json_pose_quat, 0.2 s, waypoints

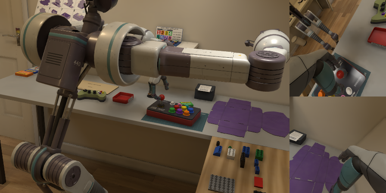R 714 -635 282, 0 1 -100, 99 -16 0, 119, tips 21 -14 152, 30 130 154, 6 130 155. L 599 -124 133, 41 -22 -88, 85 -26 46, 62, tips 22 -17 153, 34 -99 155, 9 -99 154. Base. Camera -881 -785 729, 83 43 -36, 48 -88 5
{"right": {"position": [0.714, -0.635, 0.282], "rotation": [0.003, -0.762, -0.647, -0.001], "gripper": 0.119, "thumb": [0.021, -0.014, 0.152], "index": [0.030, 0.130, 0.154], "middle": [0.006, 0.130, 0.155]}, "left": {"position": [0.599, -0.124, 0.133], "rotation": [0.215, 0.788, 0.567, 0.106], "gripper": 0.062, "thumb": [0.022, -0.017, 0.153], "index": [0.034, -0.099, 0.155], "middle": [0.009, -0.099, 0.154]}, "base": [0.000, 0.000, 0.000]}

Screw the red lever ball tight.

{"left": {"position": [0.593, -0.137, 0.176], "rotation": [0.210, 0.757, 0.608, 0.118]}}
